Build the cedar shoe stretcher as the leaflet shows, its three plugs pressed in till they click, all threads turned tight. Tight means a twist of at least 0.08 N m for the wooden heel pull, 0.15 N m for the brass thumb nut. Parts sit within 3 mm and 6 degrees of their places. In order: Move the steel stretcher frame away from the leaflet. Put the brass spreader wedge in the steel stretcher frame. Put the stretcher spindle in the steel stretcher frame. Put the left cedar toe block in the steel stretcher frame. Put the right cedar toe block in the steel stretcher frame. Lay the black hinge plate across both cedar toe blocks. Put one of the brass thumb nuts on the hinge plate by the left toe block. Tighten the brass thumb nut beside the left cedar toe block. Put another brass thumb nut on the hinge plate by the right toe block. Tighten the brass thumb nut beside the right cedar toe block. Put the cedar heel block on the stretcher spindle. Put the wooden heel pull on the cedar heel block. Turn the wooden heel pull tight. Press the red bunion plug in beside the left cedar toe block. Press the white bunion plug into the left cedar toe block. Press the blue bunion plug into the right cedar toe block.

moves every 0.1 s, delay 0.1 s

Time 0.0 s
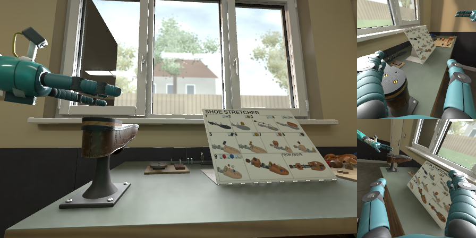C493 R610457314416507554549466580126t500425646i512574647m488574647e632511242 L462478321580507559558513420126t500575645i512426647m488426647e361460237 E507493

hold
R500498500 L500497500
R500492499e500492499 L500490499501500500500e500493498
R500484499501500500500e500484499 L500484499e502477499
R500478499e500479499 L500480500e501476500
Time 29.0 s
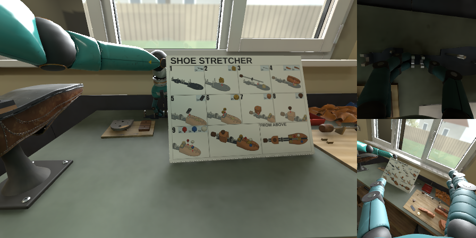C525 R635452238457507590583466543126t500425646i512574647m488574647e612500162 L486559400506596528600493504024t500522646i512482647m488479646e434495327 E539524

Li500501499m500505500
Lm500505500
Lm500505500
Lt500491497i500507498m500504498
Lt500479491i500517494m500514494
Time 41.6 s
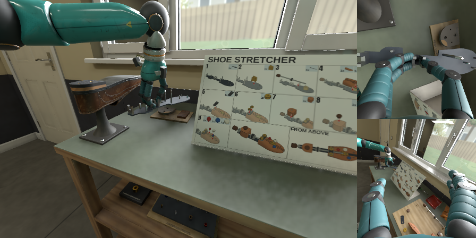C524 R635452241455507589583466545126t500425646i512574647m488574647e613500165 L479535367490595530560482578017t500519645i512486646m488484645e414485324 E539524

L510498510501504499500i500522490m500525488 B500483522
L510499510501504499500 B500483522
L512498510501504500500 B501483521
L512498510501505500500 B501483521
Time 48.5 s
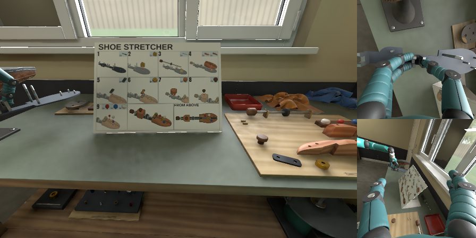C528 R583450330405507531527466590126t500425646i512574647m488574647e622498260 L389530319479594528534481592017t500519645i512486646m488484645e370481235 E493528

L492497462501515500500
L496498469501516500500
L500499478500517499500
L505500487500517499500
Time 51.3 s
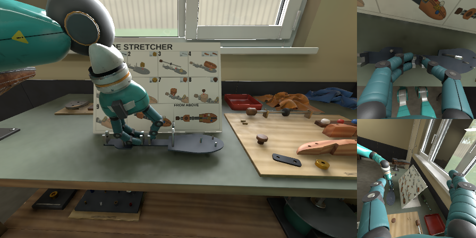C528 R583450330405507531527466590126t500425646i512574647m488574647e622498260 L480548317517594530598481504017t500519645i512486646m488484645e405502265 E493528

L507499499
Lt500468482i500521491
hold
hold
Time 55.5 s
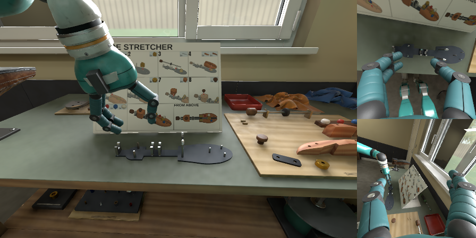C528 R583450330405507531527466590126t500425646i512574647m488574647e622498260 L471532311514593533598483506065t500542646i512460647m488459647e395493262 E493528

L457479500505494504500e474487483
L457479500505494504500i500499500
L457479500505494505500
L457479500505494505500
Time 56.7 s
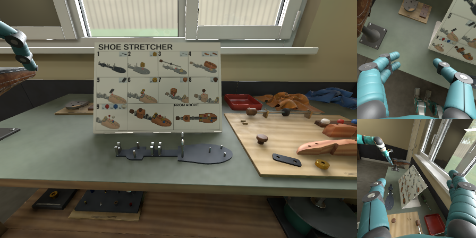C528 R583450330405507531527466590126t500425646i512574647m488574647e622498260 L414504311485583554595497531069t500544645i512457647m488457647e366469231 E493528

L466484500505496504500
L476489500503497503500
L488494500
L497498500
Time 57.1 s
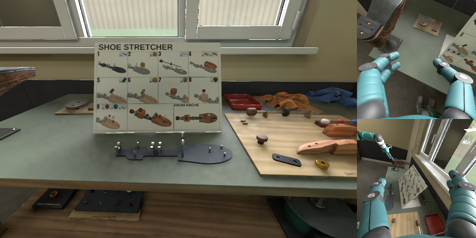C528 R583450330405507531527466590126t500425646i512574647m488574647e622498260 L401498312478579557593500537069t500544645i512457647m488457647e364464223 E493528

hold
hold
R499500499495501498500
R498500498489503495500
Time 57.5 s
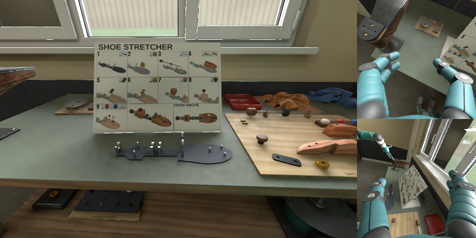C528 R583450329405509531527468591126t500425646i512574647m488574647e623497260 L401498312477579557593500537069t500544645i512457647m488457647e364464223 E493528

R497500498483505493500
R497501498479507492500
R497502497478508491500
R497502497479510491500
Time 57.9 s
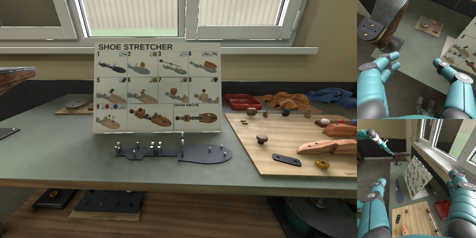C528 R582451329411530535534492594126t500425646i512574647m488574647e628488256 L401498311477579557593500537069t500544645i512457647m488457647e364464224 E493528

R496502497479511491500
R496503497480512491500
R496503497481514491500
R496503497482515492500
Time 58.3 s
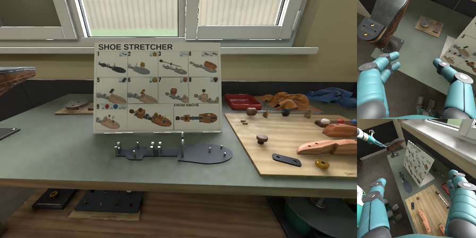C528 R581453327424552538551513585126t500425646i512574647m488574647e633475252 L401498311477579557593500537069t500544645i512457647m488457647e364464224 E493528

R496503497483516492500
R496504498483518492500
R495504498484519493500
R495504497486519492500
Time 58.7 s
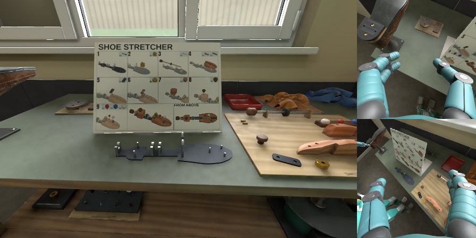C528 R579455326442570540574525563126t500425646i512574647m488574647e635462249 L401498311477579557593500537069t500544645i512457647m488457647e364464224 E493528

R496505497487520492500
R496506497488521493500
R496506497490522493500
R495506497491522492500
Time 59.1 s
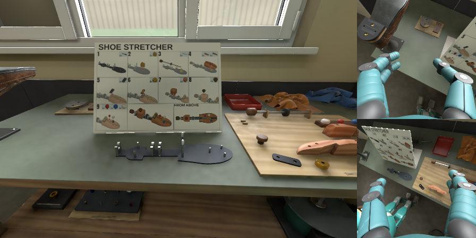C528 R578458325463583542592524532126t500425646i512574647m488574647e633451249 L401498311477579557593500537069t500544645i512457647m488457647e364464224 E493528

R495507498493523492500
R495508498494523492500
R496508497495523493500
R496509497496524493500
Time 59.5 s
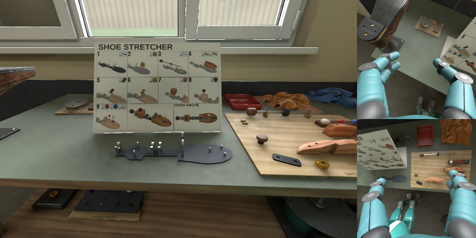C528 R577461324488590542599515496126t500425646i512574647m488574647e629450257 L401498311477579557593500537069t500544645i512457647m488457647e364464224 E493528

R495510498498525492500e489494517
R495511498500525492500e490488512
R495512497502524492500e490488511
R496514497503523492500e488490513
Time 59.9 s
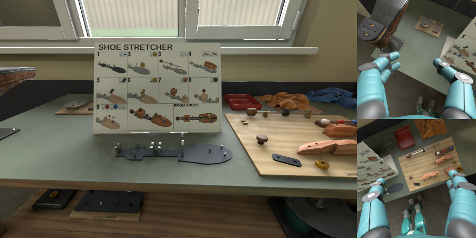C528 R576466322514590541591504460126t500425646i512574647m488574647e624447263 L401498311477579557593500537069t500544645i512457647m488457647e364464224 E493528

R497513498503519494500e490493511
R498513499503515496500e492494508
R498515499502508497500e496495503
R499512499e500496498
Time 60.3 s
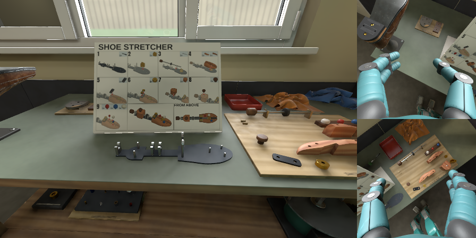C528 R575472322530587540580500441126t500425646i512574647m488574647e621444266 L401498312478579557593500537069t500544645i512457647m488457647e364464224 E493528

R500507499e502497496
hold
hold
hold
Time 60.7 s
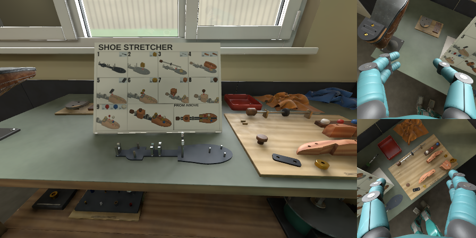C528 R575474322530586540580500441126t500425646i512574647m488574647e621443265 L401498311477579557593500537069t500544645i512457647m488457647e364464224 E493528

hold
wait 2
R507491502499497501500t500508500i500492500m500492500
R516483503497493502500t500512500i500488500m500488500
R527483503496486503500t500511500i500489500m500489500
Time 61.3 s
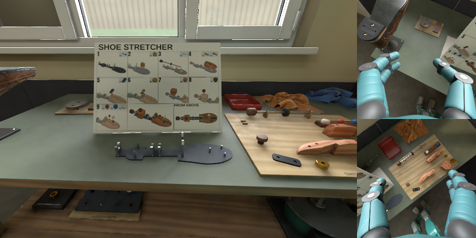C528 R577472322528587540582500443122t500429646i512569647m488569647e623442262 L401498312478579557593500537069t500544645i512457647m488457647e364464223 E493528

R537489503497480503500t500509499i500490499m500490499
R542495502500478499500t500507500i500489500m500489500
R543500501502477494500t500506500i500489500m500489500
R542505499502479488500t500506500i500488500m500488500
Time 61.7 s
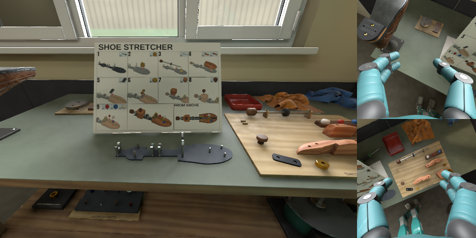C528 R593468324516588544595498469096t500441646i512555647m488555647e632440244 L401498311478579557593500537069t500544645i512457647m488457647e364464223 E493528

R541509498502481485500t500507500i500489500m500489500
R541513496499482484500t500507500i500489500m500489500
R541516494496483485500t500508500i500488500m500488500
R542521493493483487500t500509500i500489500m500489500
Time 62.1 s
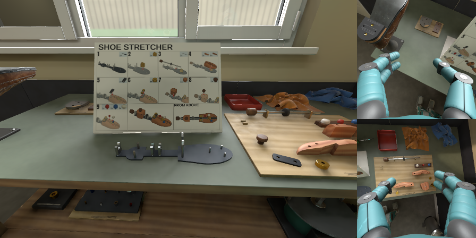C528 R611472322521585549597477498075t500449646i512542647m488542647e635437229 L401498311478579557593500537069t500544645i512457647m488457647e364464223 E493528

R541524492491482491500t500509500i500495500m500495500e501497479
R540528491490482497500t500509500i500496500m500496500e501499482
R538531490489482502500t500510500
R535535490490481507500t500503499i500495499m500495499
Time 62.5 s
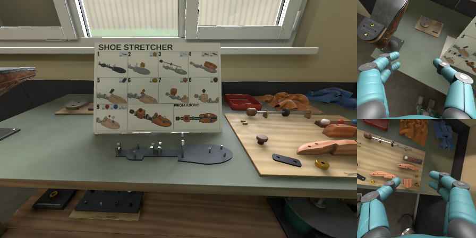C528 R627482319519588544592468523059t500459646i512534647m488534647e635436222 L401498311478579557593500537069t500544645i512457647m488457647e364464223 E493528

R532537490492481510500t500513497i500488497m500488497
R529540490494483512500t500502500i500498500m500498500
R525544491495484513500t500512498i500494499m500494499
R522549492497485512500t500498501i500506501m500506501
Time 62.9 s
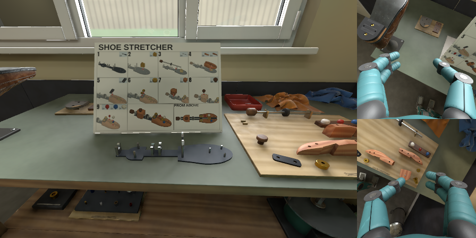C528 R643501314493594533584488553041t500468645i512527646m488527646e636438223 L401498311478579557593500537069t500544645i512457647m488457647e364464223 E493528

R519553493499487510500i500505501m500505501
R514556494500491507500
R510556495500495503500
R506549496500498501500
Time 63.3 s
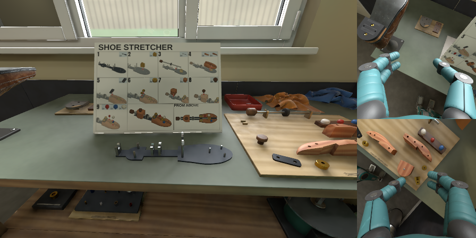C528 R649522311476593528575500566046t500468645i512531647m488531647e636443230 L401498311478579557593500537069t500544645i512457647m488457647e364464223 E493528

R503539498
R501528499
R500518499
R501509500
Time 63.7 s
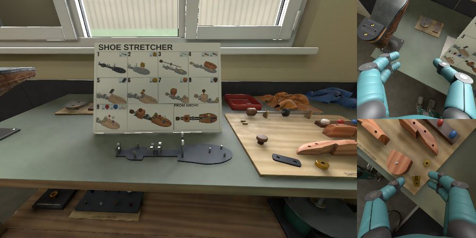C528 R651541310474593527574501567047t500467645i512532647m488532647e636448237 L401498311477579557593500537069t500544645i512457647m488457647e364464223 E493528

R500503500
hold
hold
hold
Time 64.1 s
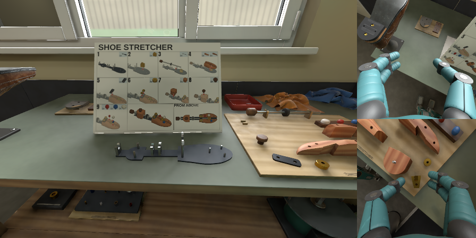C528 R651542310475593527574500567047t500467645i512532647m488532647e636449238 L401498311477579557593500537069t500544645i512457647m488457647e364464223 E493528

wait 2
R501502499
R501506498
R501508498
R502507497e502506498
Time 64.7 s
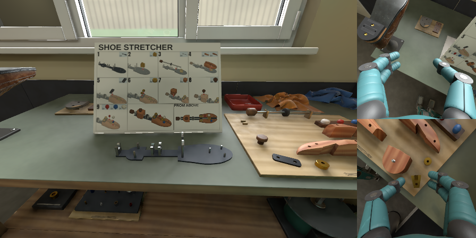C528 R652544309475593527574500567047t500467645i512532647m488532647e636449238 L401498311477579557593500537069t500544645i512457647m488457647e364464223 E493528

R502506497e502506495
R502508496500501500500e503508496
R501510498e502508497
R501513499e502510499
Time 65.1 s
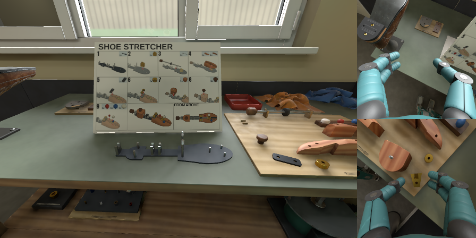C528 R652547308475593528574500567047t500467645i512532647m488532647e637452237 L401498311477579557593500537069t500544645i512457647m488457647e364463224 E493528

R500513499e502510500
R501510500
R500507500
R499506500
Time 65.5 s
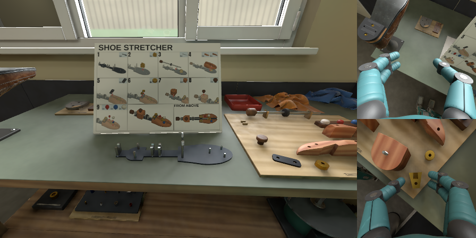C528 R652552308475593528574500567047t500467645i512532647m488532647e638457237 L401499311477579557593500537069t500544645i512457647m488457647e364464223 E493528

hold
hold
Rt500502500i500497500m500497500
Rt500505500i500495500m500495500
Ri500495500m500495500
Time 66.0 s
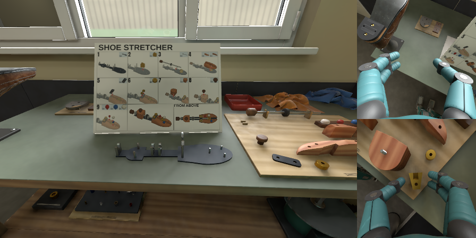C528 R652553308475593528574500567044t500469645i512530647m488530647e638457237 L401498311477579557593500537069t500544645i512457647m488457647e364464223 E493528

Rt500505500i500495500m500495500
Rt500505500i500495500m500495500
Ri500495500m500495500
Rt500504500i500495500m500495500
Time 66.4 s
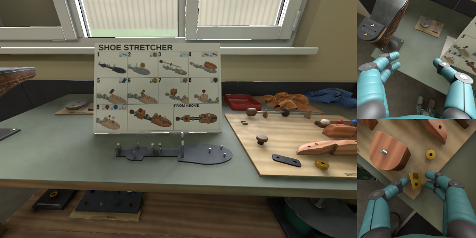C528 R652553308475593528574500567032t500475645i512524647m488524647e638457237 L401498311477579557593500537069t500544645i512457647m488457647e364464223 E493528

Rt500504500i500495500m500495500
Rt500504500i500495500m500495500
Rt500504500i500495500m500495500
Rt500504500i500495500m500495500
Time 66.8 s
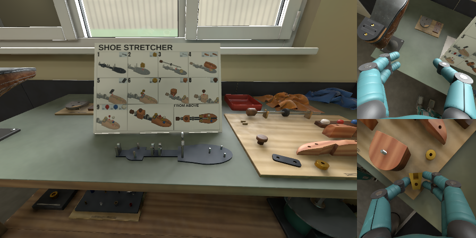C528 R652553308475593528574500567022t500480645i512519647m488518647e638457237 L401498311477579557593500537069t500544645i512457647m488457647e364464223 E493528

Rt500504500i500499500m500495500
Rt500499500m500495500
Rt500499500m500495500
Rt500502499i500497499m500498499
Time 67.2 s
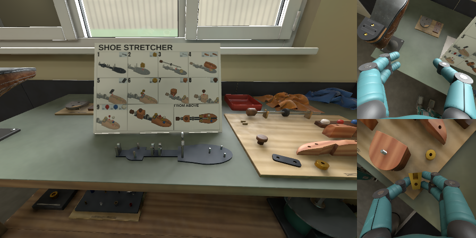C528 R652553308475593528574500567019t500480646i512518647m488514647e638457237 L401498311477579557593500537069t500544645i512457647m488457647e364464223 E493528

Rt500509497i500493498m500496498
Rt500514495i500490496m500493496
Rt500514495i500490496m500492496
Ri500490496
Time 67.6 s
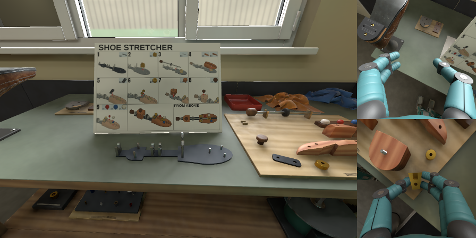C528 R652553308475593528574500567015t500482645i512516646m488513646e638457237 L401498311477579557593500537069t500544645i512457647m488457647e364464223 E493528

Rm500491497
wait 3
R500498500
R500495500
R500492500
R500490500
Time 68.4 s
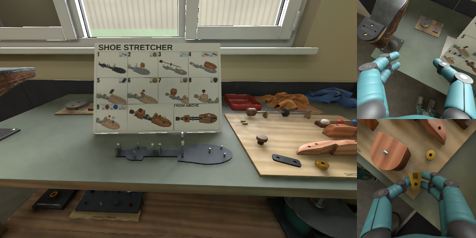C528 R652551308475593528574500567015t500482645i512516646m488513646e638456237 L401498311477579557593500537069t500544645i512457647m488457647e364464223 E493528

R500487500
R500484500
R500484500
R500486500
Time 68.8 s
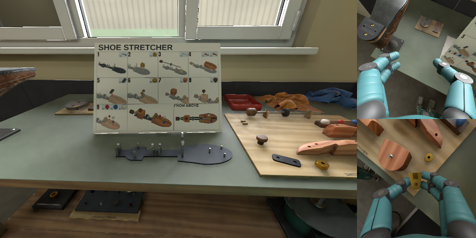C528 R652545308475593528574500567015t500482645i512516646m488513646e637451236 L401498311477579557593500537069t500544645i512457647m488457647e364464223 E493528

R500491500
hold
hold
hold
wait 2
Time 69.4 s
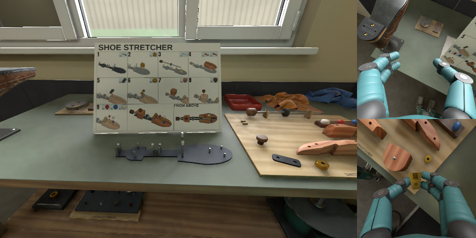C528 R652543308475593528574500567015t500482645i512516646m488513646e637450235 L401498311477579557593500537069t500544645i512457647m488457647e364464223 E493528

R494487504
R486476510
R473472519500498498500
R459475526501496495500
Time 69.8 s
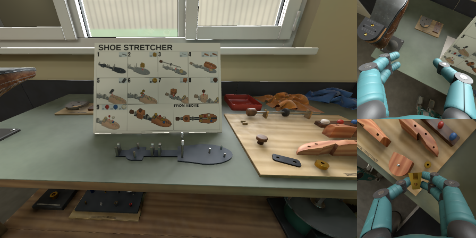C528 R646535313476593528574499568015t500482645i512516646m488513646e636446235 L401498311477579557593500537069t500544645i512457647m488457647e364464223 E493528

R453480527503495489500
R452486524504494484500
R452489522507494482500
R452492520509494482500
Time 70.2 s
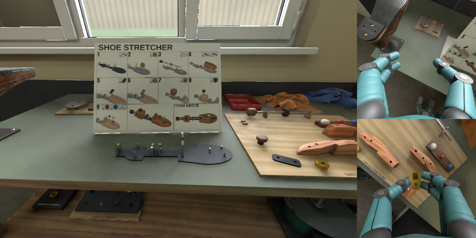C528 R625528324493594533565479573015t500482645i512516646m488513646e636445236 L401498311477579557593500537069t500544645i512457647m488457647e364464223 E493528

R449493518510493482500
R448494517511493484500
R446495515511492487500
R444496512509491490500
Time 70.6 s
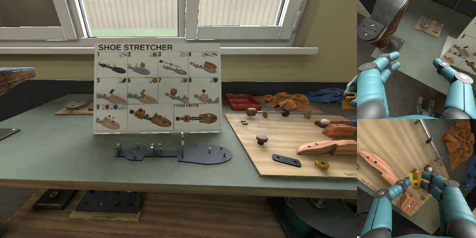C528 R602526331510588547549454574015t500482645i512516646m488513646e636455244 L401498311477579557593500537069t500544645i512457647m488457647e364464223 E493528

R443497509506490494500
R441499507503488499500
R441501504498487503500
R444501500494487506500
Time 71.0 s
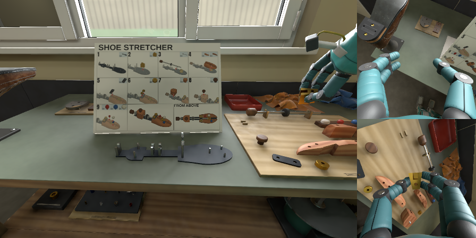C528 R576525334504585552534450579015t500482645i512516646m488513646e631469257 L401498311477579557593500537069t500544645i512457647m488457647e364464223 E493528

R447502498491486508500
R448503496488486510500
R451503494485486511500
R454504492484487511500
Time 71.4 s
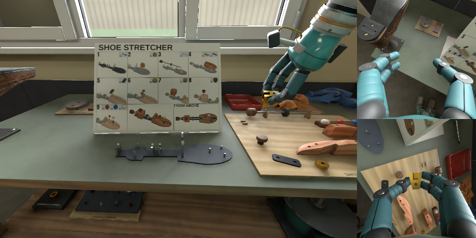C528 R552527332483592535522469593015t500482645i512516646m488513646e623477268 L401498311477579557593500537069t500544645i512457647m488457647e364464223 E493528

R455506491483487510500
R454509488483487510500
R453512485486488509500
R454516483490489506500
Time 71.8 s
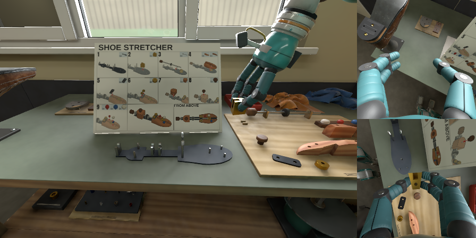C528 R532531326465594507506495600015t500482645i512516646m488513646e611484277 L401498311477579557593500537069t500544645i512457647m488457647e364464223 E493528

R461519484495494503500
R471521486498498501500
R484519491
R493514496
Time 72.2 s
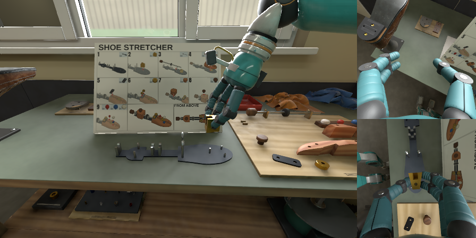C528 R519540320463593500500500600015t500482645i512516646m488513646e604491281 L401498311477579557593500537069t500544645i512457647m488457647e364464223 E493528

R498507499
hold
R500500500
hold
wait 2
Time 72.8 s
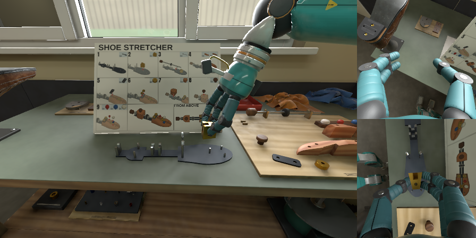C528 R518542320463593500500500600015t500482645i512516646m488513646e603492281 L401498311477579557593500537069t500544645i512457647m488457647e364464223 E493528

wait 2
R500502499
R500504499
R501507499
R501508500
R501509499
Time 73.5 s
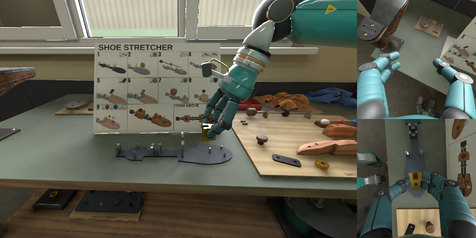C528 R518544319463593500500500600015t500482645i512516646m488513646e604494280 L401498311477579557593500537069t500544645i512457647m488457647e364464223 E493528

R500509499
R500508500
R501505500501501500500
R501502500
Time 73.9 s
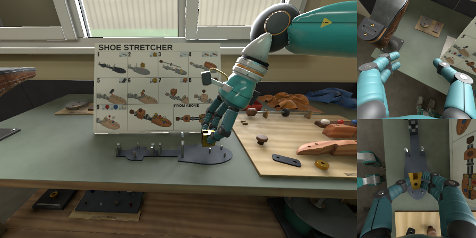C528 R518548319463593500500500600015t500482645i512516646m488513646e604495279 L401498311477579557593500537069t500544645i512457647m488457647e364464223 E493528

R500500500500500500500
R500501500
R500503500
R500504500
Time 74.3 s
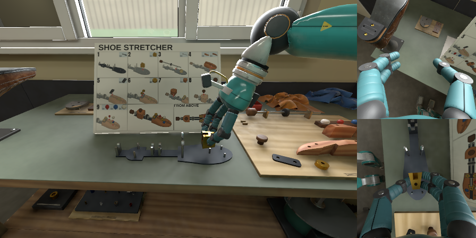C528 R518549319463593501500499600015t500482645i512516646m488513646e604496279 L401498311477579557593500537069t500544645i512457647m488457647e364464223 E493528

R500505500
R500507500
R500508500
R500508500
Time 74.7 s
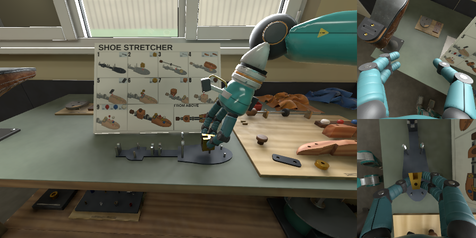C528 R518551319463593501500499600015t500482645i512516646m488513646e603497279 L401498311477579557593500537069t500544645i512457647m488457647e364464223 E493528

R500508500
R500507500
R500504500
R500502500
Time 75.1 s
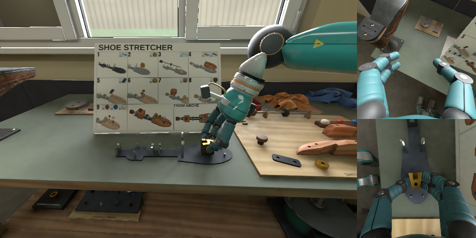C528 R518554319463593501500499600015t500482645i512516646m488513646e603498278 L401498311477579557593500537069t500544645i512457647m488457647e364464223 E493528

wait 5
R500502500t500506498i500495498m500496498
Rt500499500i500499500m500499500
Rt500498500i500501500m500502500
Rt500497500i500503500m500503500
